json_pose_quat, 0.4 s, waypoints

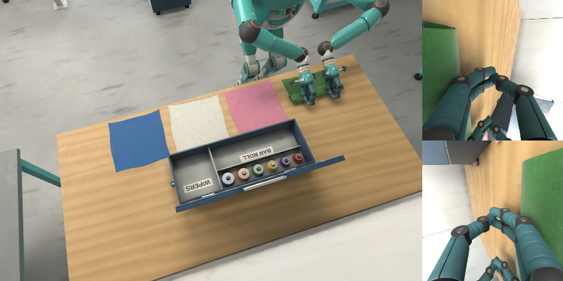R 688 -64 42, 90 -1 -44, -44 0 -90, 0, tips 0 -2 144, 12 3 146, -12 4 145. L 688 70 41, 90 -1 -43, 43 0 90, 0, tips 0 3 145, 12 -3 146, -12 -3 146. Base. Camera 1204 -707 1180, -38 10 -92, 29 96 -2
{"right": {"position": [0.688, -0.064, 0.042], "rotation": [0.368, -0.600, 0.602, -0.377], "gripper": 0.000, "thumb": [0.000, -0.002, 0.144], "index": [0.012, 0.003, 0.146], "middle": [-0.012, 0.004, 0.145]}, "left": {"position": [0.688, 0.070, 0.041], "rotation": [0.380, 0.600, 0.595, 0.377], "gripper": 0.000, "thumb": [0.000, 0.003, 0.145], "index": [0.012, -0.003, 0.146], "middle": [-0.012, -0.003, 0.146]}, "base": [0.000, 0.000, 0.000]}

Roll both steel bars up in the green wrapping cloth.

{"right": {"position": [0.661, -0.064, 0.040], "rotation": [0.367, -0.600, 0.602, -0.377], "thumb": [0.000, 0.007, 0.140], "index": [0.012, -0.006, 0.142], "middle": [-0.012, -0.001, 0.143]}, "left": {"position": [0.663, 0.070, 0.040], "thumb": [0.000, -0.007, 0.140], "index": [0.012, 0.005, 0.142], "middle": [-0.012, 0.003, 0.143]}}
